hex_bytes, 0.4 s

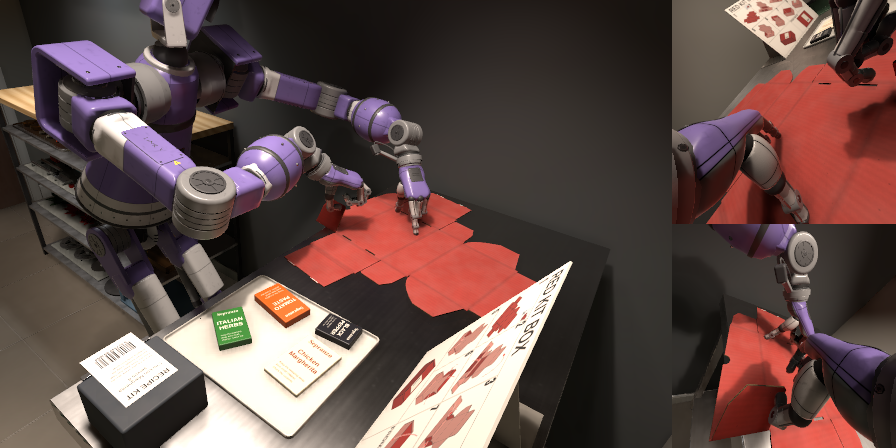R 59 504 940, 17 98 5, 96 -18 22, 20, tips 18 23 107, 17 72 107, 6 44 74, -10 40 66. L 215 546 978, 1 100 -1, -27 1 96, 73, tips 15 14 122, 16 -106 123, 6 -43 74, -10 -40 66. Base. Camera 558, 3 50 86, 100 -5 0

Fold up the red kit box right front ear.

8B28E2A069767257D2C3B7E87DD80480080080080080080080080080080080080080080080065280C7F27FE7FC821803800800800800800800800800800
